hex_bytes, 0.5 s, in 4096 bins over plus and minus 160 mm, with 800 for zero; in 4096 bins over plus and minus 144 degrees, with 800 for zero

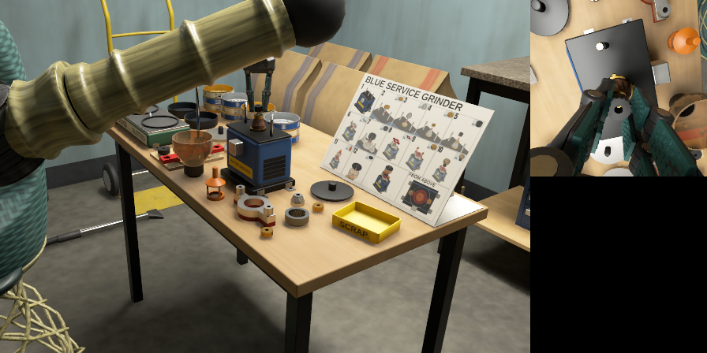R -9 387 1314, 1 100 1, -100 1 -5, 20. Base. Camera 611, 1 41 91, 100 -2 0

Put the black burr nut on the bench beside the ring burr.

8147F274080080181CD95800800800
